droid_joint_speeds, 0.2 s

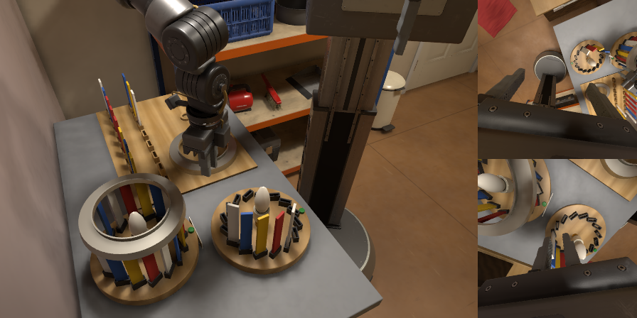R joints 95 54 -113 118 -71 -7 77, 435 -359 241, 1 0 -100, -97 25 -1, 20. L joints 148 -6 -130 99 -33 51 -160, 458 -1 546, 0 0 -100, 0 -100 0, 110. Torso joints 931. Base. Camera 954 -221 759, -72 -10 -68, -14 99 0

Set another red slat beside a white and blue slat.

[0.15, 0.72, -0.12, 0.36, -0.10, -0.05, -0.02, 0.82, -0.01, 0.01, -0.01, 0.01, 0.00, -0.01, -0.01, 0.00, 0.003, 0.000, 0.000, 0.00]
